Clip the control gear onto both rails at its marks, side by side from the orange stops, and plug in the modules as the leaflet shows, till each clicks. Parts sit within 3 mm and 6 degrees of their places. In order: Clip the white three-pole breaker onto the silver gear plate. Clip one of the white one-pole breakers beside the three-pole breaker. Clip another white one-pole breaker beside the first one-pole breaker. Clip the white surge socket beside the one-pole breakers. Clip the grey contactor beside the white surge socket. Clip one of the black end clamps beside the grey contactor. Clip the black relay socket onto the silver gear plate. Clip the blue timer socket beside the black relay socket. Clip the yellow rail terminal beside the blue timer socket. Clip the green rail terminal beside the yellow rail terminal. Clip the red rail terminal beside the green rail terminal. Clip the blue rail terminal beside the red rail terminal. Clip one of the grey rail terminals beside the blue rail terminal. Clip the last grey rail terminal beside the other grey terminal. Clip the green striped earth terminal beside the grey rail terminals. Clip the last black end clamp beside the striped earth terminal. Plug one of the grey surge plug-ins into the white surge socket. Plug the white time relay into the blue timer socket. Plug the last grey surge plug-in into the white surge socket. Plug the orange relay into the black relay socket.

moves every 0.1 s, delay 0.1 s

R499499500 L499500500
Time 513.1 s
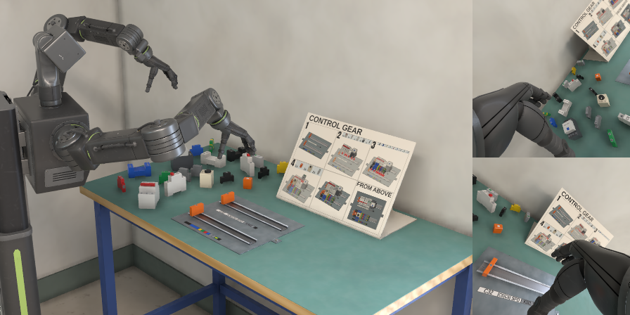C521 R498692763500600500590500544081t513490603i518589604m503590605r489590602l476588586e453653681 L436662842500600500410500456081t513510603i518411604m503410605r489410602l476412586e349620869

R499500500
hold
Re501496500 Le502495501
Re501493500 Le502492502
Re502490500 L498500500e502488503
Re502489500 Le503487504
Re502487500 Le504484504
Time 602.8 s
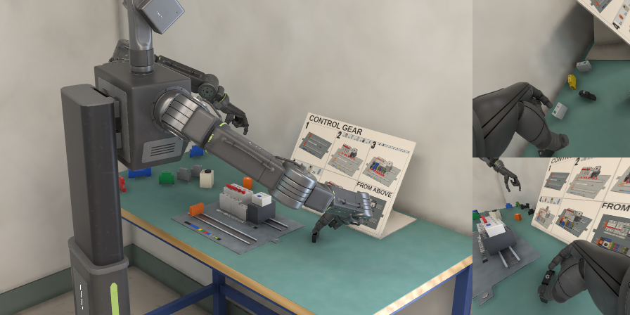C521 R558734726436575519531502595021t512517605i512562605m506537558r492536550l482533545e533669648 L499709858500600500406500467034t513493604i513429606m505464562r491466555l482467550e408635842

R495465500492500474500r500498503l500500502
R494474501491499468500r500499503
R493494502491499468500m500500501l500500501
R494510503493499471500l500500501
R495519502495499479500r500500501l500500501
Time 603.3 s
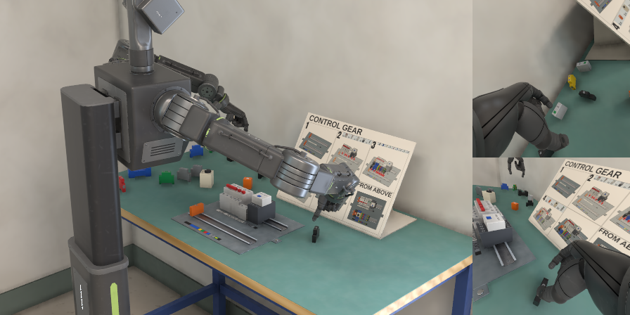C521 R557726726468594509531502595022t513516605i513563605m505537562r492533554l482533548e533658639 L499708858500600500406500467034t513493604i513429606m505464562r491466555l482467550e408635842

R497518501497499486500l500500501
R498512500
hold
Rl501500501
hold
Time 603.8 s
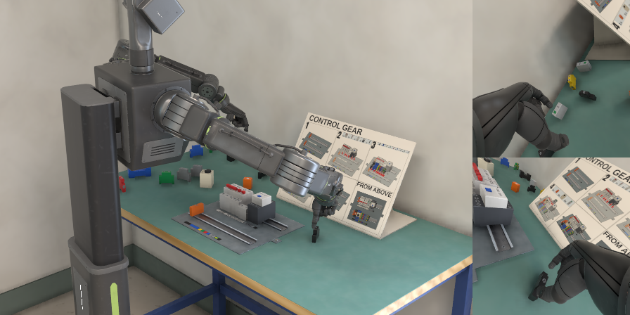C521 R557732727483598505530501595022t513516605i513563605m505537562r492533555l482533549e533658639 L499708858500600500406500467034t513493604i513429606m505464562r491466555l482467550e408635842

hold
R499505499
R500510499500501500500
R500514499501501500500
R500515499
R500511499
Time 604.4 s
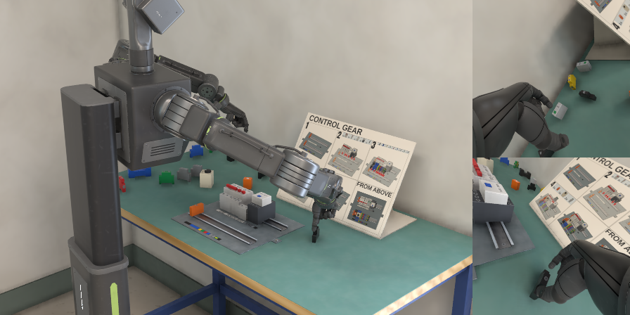C521 R557736727483598506531500595022t513516605i513563605m505537562r492533555l482533550e532660640 L499708858500600500406500467034t513493604i513429606m505464562r491466555l482467550e408635842

R500506499
hold
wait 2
Rt500506500i500494500
R499500500t500511500i500489500
Rt500505499i500496499
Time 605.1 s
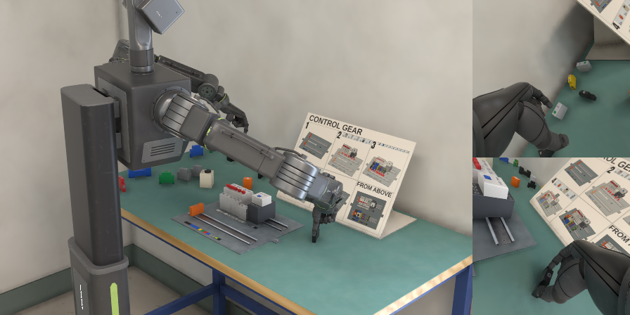C521 R557737727483598506531500595020t513517605i512562606m505537562r492533555l482533550e532661641 L499708858500600500406500467034t513493604i513429606m505464562r491466555l482467550e408635842

R499499499t501511497i502490497m500500498r500501498l500500498
R499495500t501517495i502484495m500500497r500500497
R497488501500501500500t501515497i502487497l500500498e502492498
R491476506500504500500t501510498i501491498m500500497r500500498l500500498
R483466511500507500500t501511498i501489498r500500498
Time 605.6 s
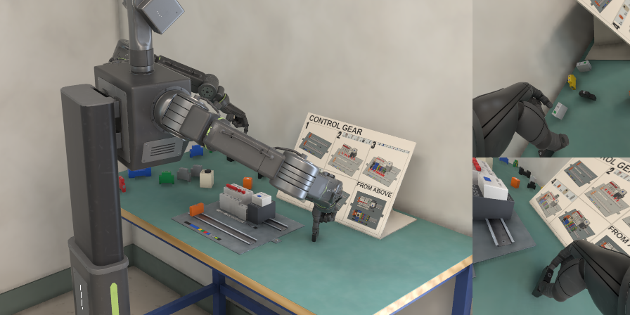C521 R557736727483598506531500595010t513524604i513556604m505537559r492533552l482533548e533659640 L499709858500600500406500467034t513493604i513429606m505464562r491466555l482467550e408635842

R472462519500512500500t501512497i501487497m500500497r500500498l501500498
R463465525500516500500t501514496i502485496r500500498
R457473531500519500500t501515495i502485495m500500498r500500498l500501498
R454484534500521500500m500500498r500501498l500500498
R453497536500523500500
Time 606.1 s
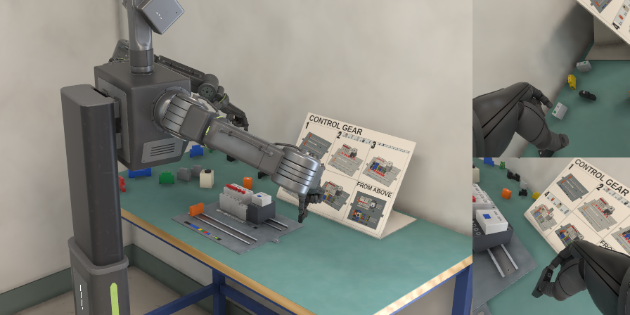C521 R543722737484598508551501586010t513524604i513555605m505537555r492533549l482534545e533659641 L499708858500600500406500467034t513493604i513429606m505464562r491466555l482467550e408635842

R453509535501523499500m500501498r500501499l500501498
R458519532501521499500
R464525526502517499500
R474525518501512500500t501515496r499501499
R483520511501507500500
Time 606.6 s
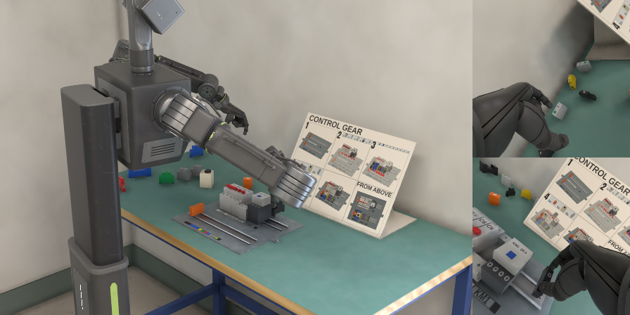C521 R528728749487598512571500571010t513524604i513555605m505538553r492534548l482535543e531675654 L499709858500600500406500467034t513493604i513429606m505464562r491466555l482467550e408635842

R491513505
hold
hold
hold
hold
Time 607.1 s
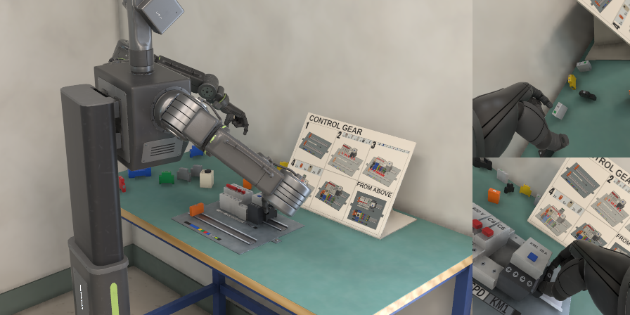C521 R525733751488598513574500568010t513524604i513555605m505538553r491535547l482535543e530679656 L499709858500600500406500467034t513493604i513429606m505464562r491466555l482467550e408635842

hold
hold
R500499498
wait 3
R496501503500501500500
R493503506
R493505506
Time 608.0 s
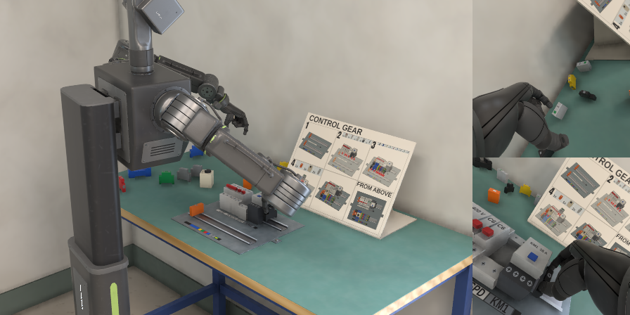C521 R524733752488598513574500567010t513524604i513555605m505538553r491535547l482535543e529679657 L499708858500600500406500467034t513493604i513429606m505464562r491466555l482467550e408635842

R496507503e499503506
R498509501e499502503
R499510499e499502502
R499512499e498504502
R499513499e497504501
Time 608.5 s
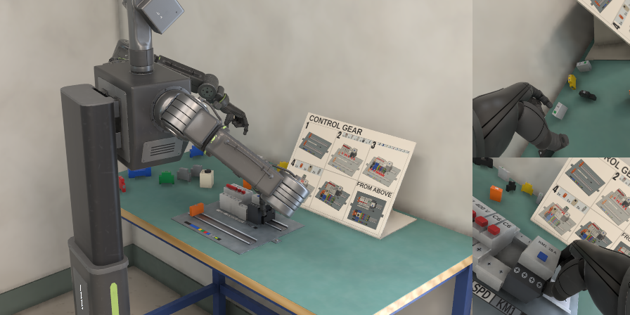C521 R523736753488598513574500567010t512524604i513555605m505538553r491535547l482535543e529680658 L499708858500600500406500467034t513493604i513429606m505464562r491466555l482467550e408635842

hold
hold
R500504499
R501498499
R500497498
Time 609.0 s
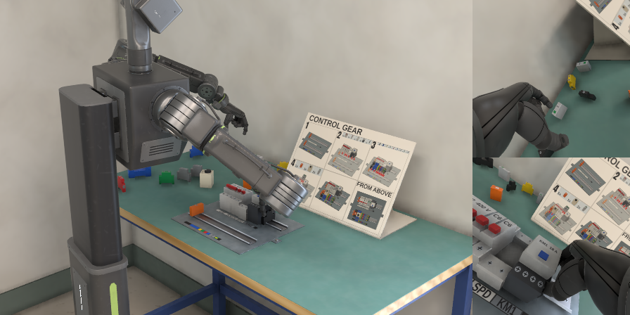C521 R523736753488598513574500567010t513524604i513555604m505538553r491535547l482535543e529680659 L499709858500600500406500467034t513493604i513429606m505464562r491466555l482467550e409635843

R500497498
hold
hold
hold
hold
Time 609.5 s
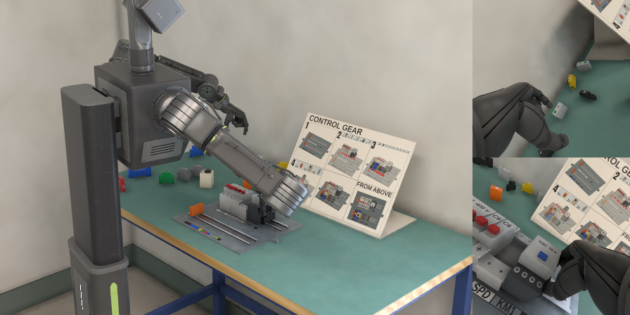C521 R523736753488598513574500567010t513524604i513555605m505538553r491535547l482535543e529680658 L499709858500600500406500467034t513493604i513429606m505464562r491466555l482467550e408635842

R500497499t501508498i501493498 L500499504500499500500t500506500i500494500
R500496498t500501500i500500501 L499499512500497500500t500511500i500488500
R501492497t500499500i500501500 L499499526500494500500t500515500i500485499
R503488493t500499500i500501500 L499501540500492500500
R510481484499498499500t500498499i500502499 L499507551501490500500
R517475473499497498500t500497500i500502500 L499515557501489500500
